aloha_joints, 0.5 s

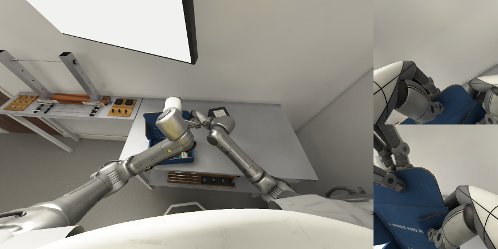R joints 9 22 -30 118 31 -49 52, 557 -35 963, 2 77 -64, 99 7 11, 4, tips 18 43 132, 24 63 134, 7 63 134, -12 62 132. L joints 31 11 -56 122 -22 -101 56, 549 -8 1068, 37 1 -93, -93 5 -37, 0, tips 18 -44 133, 24 -57 135, 7 -58 134, -11 -58 132. Torso joints 844. Base. Head -6 53. Camera 129 -9 1534, 60 -7 -80, -11 -99 0
[0.540, 0.187, -0.984, 2.135, -0.379, -1.757, 0.980, 0.00, 0.018, -0.044, 0.133, 0.024, -0.057, 0.135, 0.007, -0.058, 0.134, -0.011, -0.058, 0.132, 0.148, 0.385, -0.531, 2.068, 0.533, -0.854, 0.915, 0.04, 0.018, 0.043, 0.132, 0.024, 0.063, 0.134, 0.007, 0.063, 0.134, -0.012, 0.062, 0.132, 0.844, 0.000, 0.000, 0.000, -0.109, 0.923]

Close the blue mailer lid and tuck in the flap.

[0.556, 0.173, -0.971, 2.155, -0.376, -1.793, 0.962, 0.00, 0.018, -0.043, 0.133, 0.024, -0.059, 0.135, 0.007, -0.059, 0.134, -0.012, -0.059, 0.132, 0.148, 0.385, -0.532, 2.069, 0.534, -0.854, 0.914, 0.00, 0.018, 0.067, 0.121, 0.022, 0.044, 0.127, 0.006, 0.056, 0.131, -0.012, 0.056, 0.130, 0.844, 0.000, 0.000, 0.000, -0.109, 0.923]
